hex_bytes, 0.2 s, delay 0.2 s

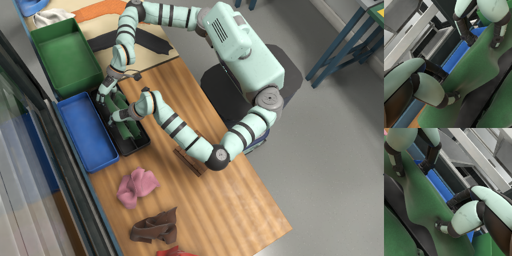R -242 1032 561, -7 98 -16, -69 -16 -70, 19, tips 15 25 104, 17 58 106, 4 55 104. L -189 1033 470, -17 99 2, 96 16 23, 16, tips 15 -27 103, 17 -58 105, 3 -54 104. Base. Camera 1938, 8 91 40, 100 -8 0

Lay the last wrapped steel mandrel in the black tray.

7B881F86B7F780D7EFF4780080080080080080080080080081C7D187A80B7FE7E3FB3800800800800800800800800800800800800
